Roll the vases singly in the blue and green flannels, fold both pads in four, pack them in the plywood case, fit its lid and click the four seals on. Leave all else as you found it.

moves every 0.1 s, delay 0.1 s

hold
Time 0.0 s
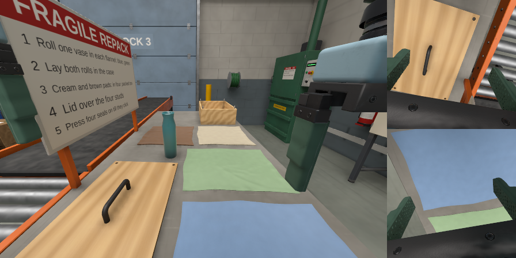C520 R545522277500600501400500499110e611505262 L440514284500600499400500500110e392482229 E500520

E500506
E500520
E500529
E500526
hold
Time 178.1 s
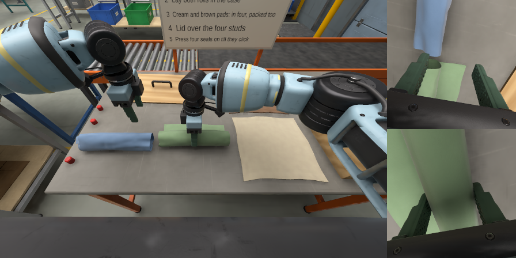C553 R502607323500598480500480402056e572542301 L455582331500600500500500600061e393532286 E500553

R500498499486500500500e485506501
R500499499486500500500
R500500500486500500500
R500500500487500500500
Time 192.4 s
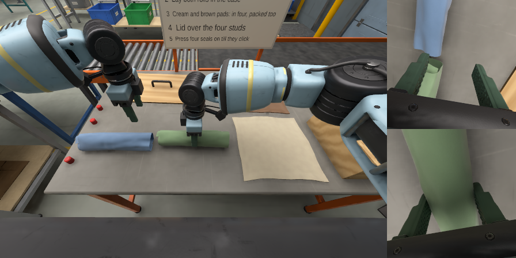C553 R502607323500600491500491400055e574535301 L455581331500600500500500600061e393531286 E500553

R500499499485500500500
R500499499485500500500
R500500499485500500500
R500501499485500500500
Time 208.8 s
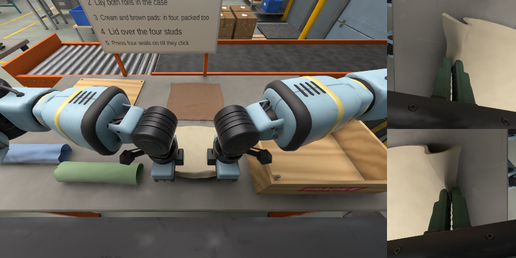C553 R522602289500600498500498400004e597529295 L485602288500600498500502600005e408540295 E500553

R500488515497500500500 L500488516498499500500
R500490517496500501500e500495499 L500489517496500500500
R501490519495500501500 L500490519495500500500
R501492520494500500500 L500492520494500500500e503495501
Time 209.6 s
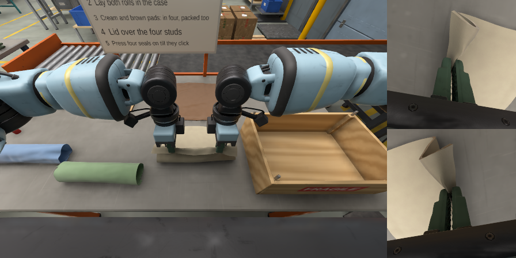C553 R522593305499599483501483401004e597527295 L485594304500599484500516599004e410537296 E500553

R500501523491500500500 L500501522490500501500
R500503522491500500500 L500503522491500500500
R501505521490500500500 L500505521491500500500
R501506520490500500500 L500507520490500500500
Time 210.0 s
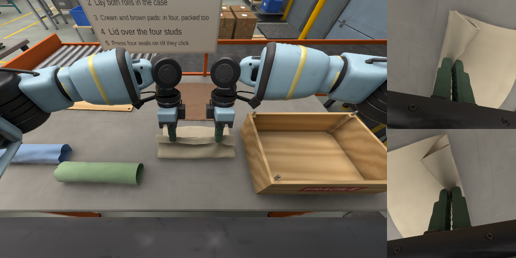C553 R522593315500595469501469405004e592531297 L485594314500595469500531595004e416539298 E500553

R501508519491501500500e481508505 L500509519491500501500
R500509518492501500500 L500510517492500501500
R500510516492500500500 L500510515492500500500
R500511513493499500500 L500511513492500500500
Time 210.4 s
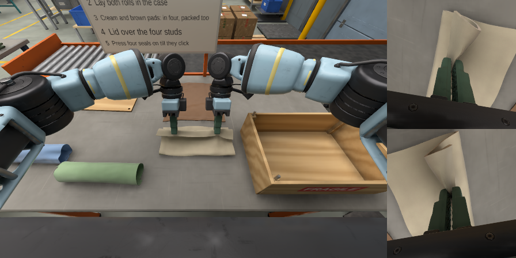C553 R523597324499590456500456410004e583536300 L485598323499590456500544590004e425543300 E500553

R501511512494500500500 L500511512493500500500
R501512510494500500500 L500512510495500501500
R500513509495500500500 L500513508495500501500
R500512507496500500500 L499512507496500500500
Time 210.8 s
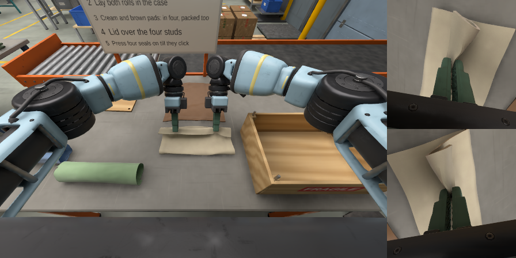C553 R523602329499584446501446416004e574542301 L486603328500585447499553585004e435547300 E500553

R501511506497500500500 L500512506497500500500
R501511504498500500500 L500511503498500501500
R500511502498500499500 L499511502498500501500
R500510501 L499510501
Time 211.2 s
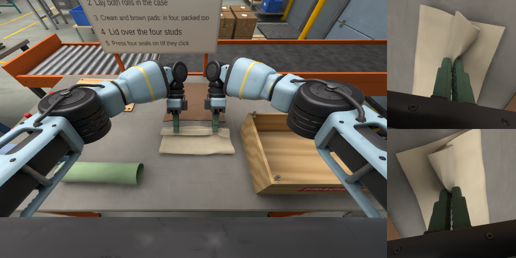C553 R523607332498582442501442418004e567547301 L486608331499582442499558582004e443550300 E500553

R500509501 L499509501
R501505501500500500500 L500505501
hold
hold
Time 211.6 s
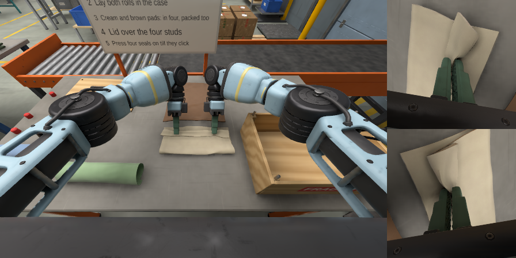C553 R523610332499581441500441419004e564549300 L485611331499581442499558581004e446552299 E500553

hold
R500503502506500500510 L500502502506500500510
R501505504513500500517 L500504505513500500518e472491502
R501503505517500500500e530484502 L500503506517500500500
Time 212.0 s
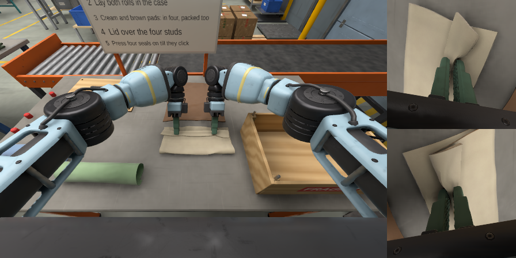C553 R523611333499585447500447415014e566548300 L486612332499585447499553585014e443552300 E500553

R500504507517500500511 L500505507517500500511
R500504510517500500500 L500505510517500500500
R500505512517500500505 L499505512517500500505
R500503514517500500500 L500503514517500500500
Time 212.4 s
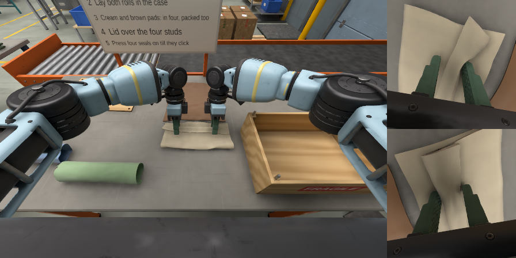C553 R523611336499596470501470404035e577542301 L486612335499596471499529596036e431547300 E500553

R500502515517500500500 L500502514517500500500
R500500514515500500500 L500501515515500500500
R500499514513500500500 L500499515513500500500
R500499513e499494500 L500499513507500500500e500494500
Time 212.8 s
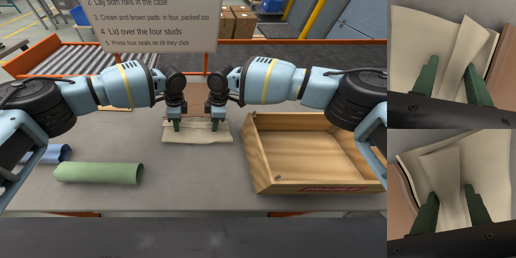C553 R523611342499600494501494400036e583538300 L485612341499600494499506600036e425544299 E500553

R500500513502500500500 L500500513
R500499514 L500499514
R500497513 L500497513
R500491511 L500491511
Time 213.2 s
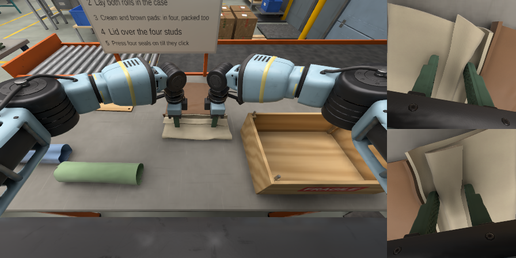C553 R523611348499600498500498400036e581538300 L485612347499600498499502600036e427544300 E500553

R499487508 L500487508
R499485505 L499485505501500500500
R501484502501500500503 L497483502501500500503
R502480500 L493479500501500499500
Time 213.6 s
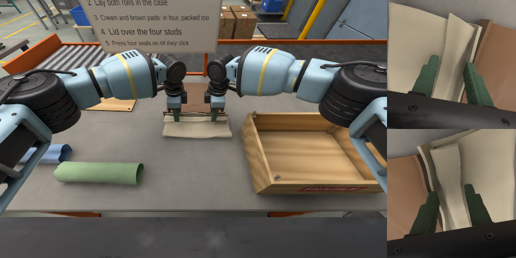C553 R523606351499600498500498400036e579536300 L485606350499600499499501600036e429542300 E500553

R503475500501500499500 L491477499501500499503
R503473500e502481499 L487479499500496499500
R504474500e504482498 L485483498500492500500e485488497
R507475498 L482485495500489500500e483488497
